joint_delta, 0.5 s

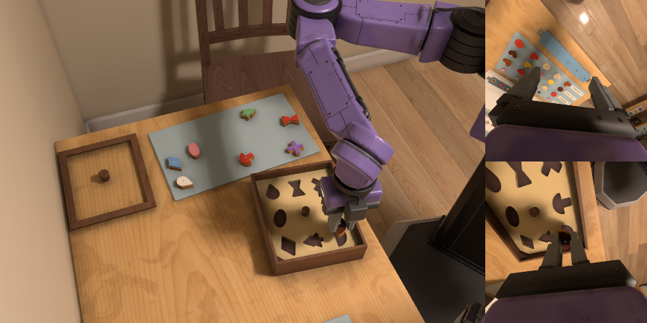R joints 95 72 86 122 -54 -109 39, 427 -278 881, 0 0 -100, -71 70 0, 21. L joints 132 -9 36 53 9 -98 64, 581 5 1027, 0 0 -100, 0 100 0, 94. Torso joints 670. Base. Camera 921 -141 1694, -49 -36 -80, -59 80 0

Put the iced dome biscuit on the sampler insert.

R495489497503490509475495 B500500500
